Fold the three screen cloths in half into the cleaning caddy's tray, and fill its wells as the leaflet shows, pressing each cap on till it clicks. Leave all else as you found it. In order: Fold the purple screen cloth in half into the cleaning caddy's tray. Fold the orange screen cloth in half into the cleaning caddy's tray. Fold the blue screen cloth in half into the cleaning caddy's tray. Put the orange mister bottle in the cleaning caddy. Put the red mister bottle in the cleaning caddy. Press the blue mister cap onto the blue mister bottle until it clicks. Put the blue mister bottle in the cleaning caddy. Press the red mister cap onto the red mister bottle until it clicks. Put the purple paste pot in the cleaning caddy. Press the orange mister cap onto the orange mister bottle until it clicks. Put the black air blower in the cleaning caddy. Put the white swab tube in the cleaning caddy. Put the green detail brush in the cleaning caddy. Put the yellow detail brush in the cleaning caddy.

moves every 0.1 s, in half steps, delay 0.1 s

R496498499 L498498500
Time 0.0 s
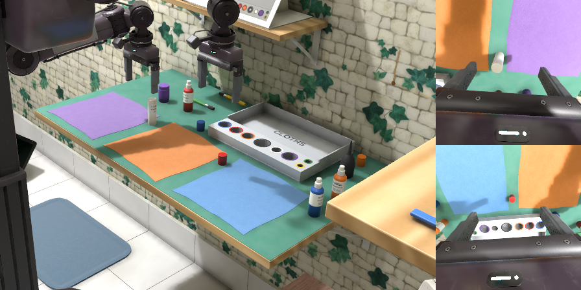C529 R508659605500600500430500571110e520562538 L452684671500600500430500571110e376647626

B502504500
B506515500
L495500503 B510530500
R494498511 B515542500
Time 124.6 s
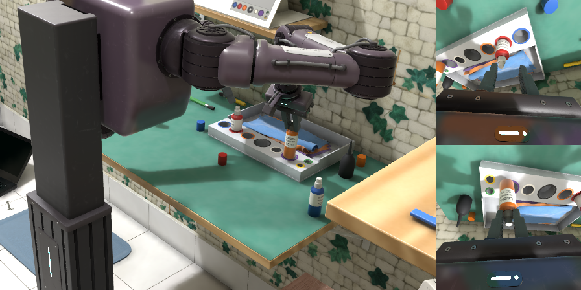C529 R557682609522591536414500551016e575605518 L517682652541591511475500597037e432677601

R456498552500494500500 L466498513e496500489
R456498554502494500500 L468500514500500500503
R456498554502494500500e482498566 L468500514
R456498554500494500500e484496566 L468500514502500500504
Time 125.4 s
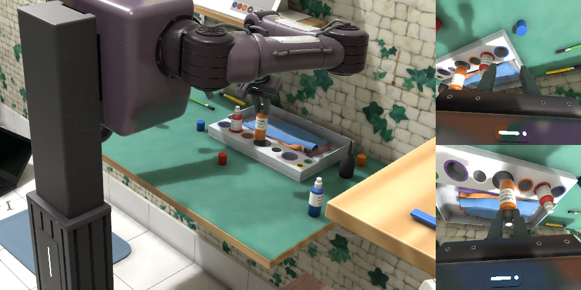C529 R539682633519591538410500544016e569605547 L502683659541590511475500597041e429677594

Le483500539
Le484500544
Le486498544
Le488496546
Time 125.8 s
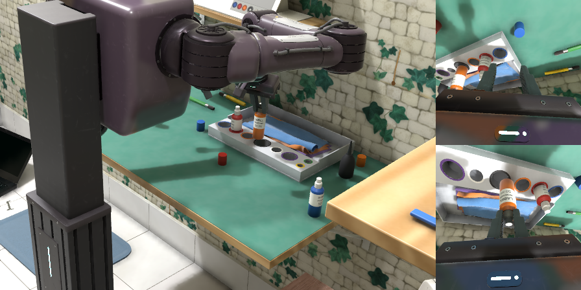C529 R539682633519591538410500544016e568605549 L501683659541590511475499597041e425677600

Le489494549
R490500506 L489510504e493498525
R479502520500498500500 L473530512e501502484
R474502527 L472546516
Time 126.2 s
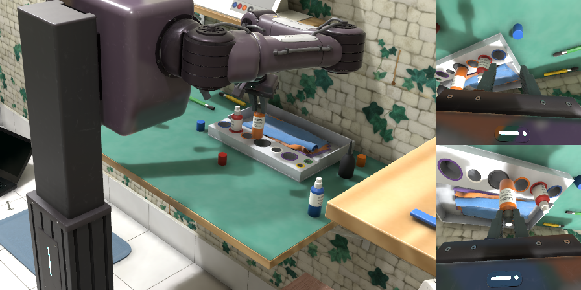C529 R538682634519591538410500544016e568605550 L500684660541591511475499597041e421677609

R476504524 L483556513
R482504515502500498500 L494556509
R488502510 L499548504
R490502508 L500536502
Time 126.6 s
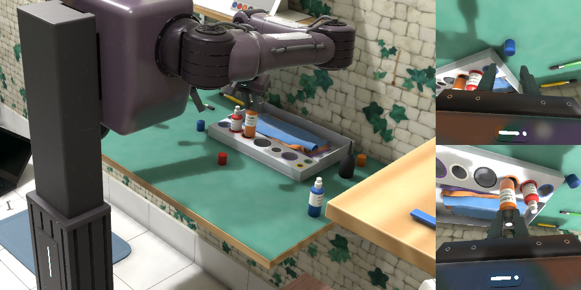C529 R533683640519590538410500543016e565606556 L497697664541590511475500597041e427677596

R491500504 L498524502
R493500503 L498514500e513498499
Le505500507
hold
